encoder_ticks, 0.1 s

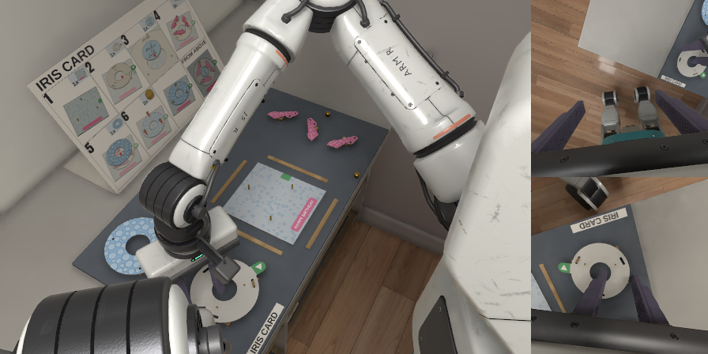R joints -46 138 38 116 -68 61 -72, 409 -237 47, 0 0 -100, 82 58 0, 45. L joints 129 16 -91 93 -52 97 -101, 357 18 270, 0 0 -100, 0 -100 0, 128. Torso joints 293. Base. Camera 292 77 718, 2 -63 -77, -100 -1 -2
1520,3616,2483,3365,1279,2747,1229,45,3512,2228,1015,3105,1454,3155,903,128,293,0,0,2048

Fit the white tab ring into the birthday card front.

1517,3616,2480,3366,1274,2742,1229,45,3512,2227,1015,3105,1455,3155,903,128,293,0,0,2048
